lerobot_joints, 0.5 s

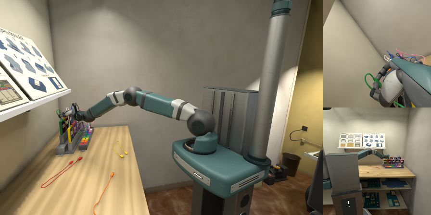R joints 55 70 50 -24 82, 598 -710 231, 94 -30 -17, -30 -95 3, 0, tips 18 36 106, 18 57 109, 6 45 63. Torso joints 650. Base. Camera 507 461 501, -48 -85 -20, -87 49 3
{"j1.pos": 55.1, "j2.pos": 69.7, "j3.pos": 50.5, "j4.pos": -23.6, "j5.pos": 82.4, "grip.pos": 0, "thumb_x.pos": 17.6, "thumb_y.pos": 35.7, "thumb_z.pos": 106.0, "index_x.pos": 18.3, "index_y.pos": 57.4, "index_z.pos": 108.6, "middle_x.pos": 6.5, "middle_y.pos": 44.5, "middle_z.pos": 63.2, "t1.pos": 649.6, "forward.pos": 0.0, "left.pos": 0.0, "turn_left.pos": 0.0}

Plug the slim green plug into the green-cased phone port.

{"j1.pos": 55.2, "j2.pos": 69.6, "j3.pos": 50.7, "j4.pos": -23.7, "j5.pos": 82.4, "grip.pos": 0, "thumb_x.pos": 18.2, "thumb_y.pos": 42.4, "thumb_z.pos": 103.1, "index_x.pos": 19.5, "index_y.pos": 49.6, "index_z.pos": 104.5, "middle_x.pos": 6.4, "middle_y.pos": 44.5, "middle_z.pos": 63.4, "t1.pos": 649.6, "forward.pos": 0.0, "left.pos": 0.0, "turn_left.pos": 0.0}
